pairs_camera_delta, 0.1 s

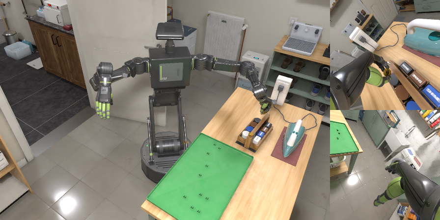R -301 0 1412, -1 77 64, -4 64 -77, 96, tips 15 -12 123, 21 106 124, 4 106 125, -13 107 122, -28 104 102. L 647 10 1712, -2 77 64, -81 37 -47, 18, tips 16 -29 125, 24 -63 125, 6 -62 124, -10 -43 56, -22 -42 51. Base. Camera 1256, 0 -77 -64

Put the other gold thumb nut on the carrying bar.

R: position x=+0 y=+0 z=+0 thumb thumb_x=+0 thumb_y=+0 thumb_z=+0 | L: position x=+27 y=-9 z=+9 rotation rx=+0.2 ry=-6.3 rz=-5.3 grip=-15 thumb thumb_x=+1 thumb_y=-11 thumb_z=-3 index index_x=-1 index_y=+7 index_z=-2 middle middle_x=+0 middle_y=+3 middle_z=-1 ring ring_x=+0 ring_y=+1 ring_z=+1 little little_x=+0 little_y=+0 little_z=+0 | base forward=+0 left=+0 turn_left=+0.0
